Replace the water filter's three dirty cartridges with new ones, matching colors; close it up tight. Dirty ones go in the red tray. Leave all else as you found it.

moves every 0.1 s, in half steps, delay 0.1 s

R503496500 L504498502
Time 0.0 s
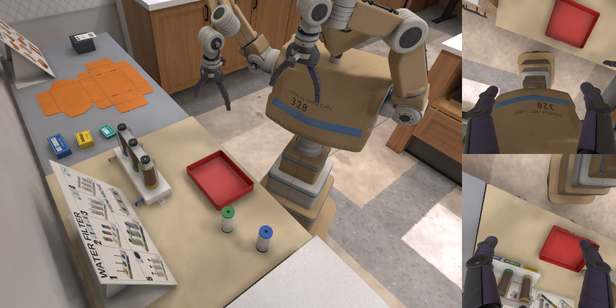C546 R488660470500600500585500447126t500426646i500574647e491583526 L553619430500600500415500553126t500575646i500426647e619576439

R503492500 L504492502
R504480502e508476501 L504480502e498484494
R504462502e515454503 L504464502e501464492
R504448502e517442501 L506450500e498456491
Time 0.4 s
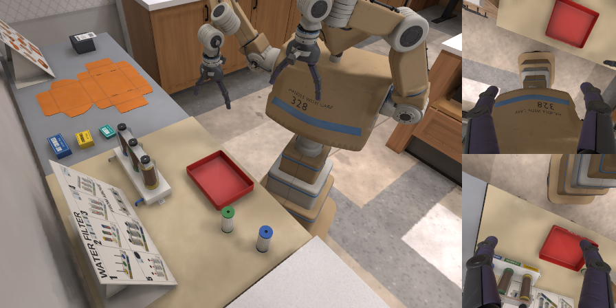C546 R488656470500600500585500447126t500426646i500574647e493577527 L553615431501600500415501553126t500575646i500426647e619572438

R503444500e517446499 L506446500e494462492
R503448500e513450500 L503448500e494464492
R503456500e507454499 L503456500e495464494
R503458500e504456499 L503460500e495462494
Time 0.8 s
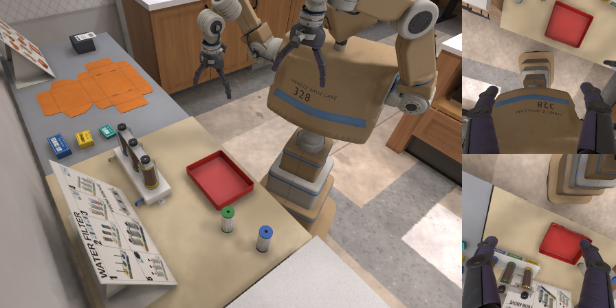C546 R488646470500600500585500447126t500426646i500574647e496569527 L553606430501600500415501553126t500575646i500426647e619565437

R503458500e504456499 L503460500e496462493
R503466500e500458497 L503466500e498462494
R503482500e499472496 L503482500e499472496
Le499490496
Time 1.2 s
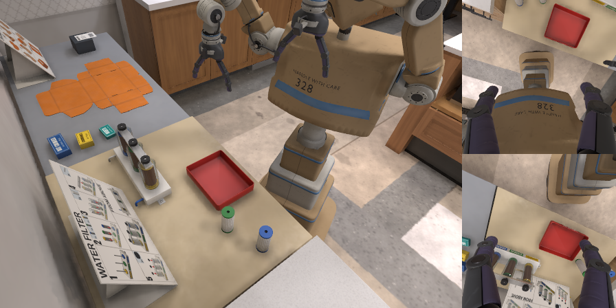C546 R488639470500600500585500447126t500426646i500574647e497559526 L553598430501600500415500553126t500575646i500426647e619556436

hold
hold
hold
hold
R504496502 B501500497
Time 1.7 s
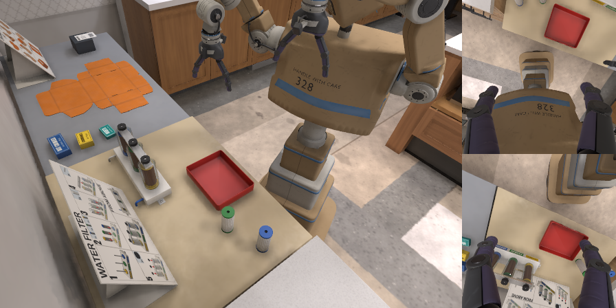C546 R488639470500600500585500447126t500426646i500574647e497557526 L553598430501600500415500553126t500575646i500426647e619555436

B504500489
B508501478
B511501467
B514501458
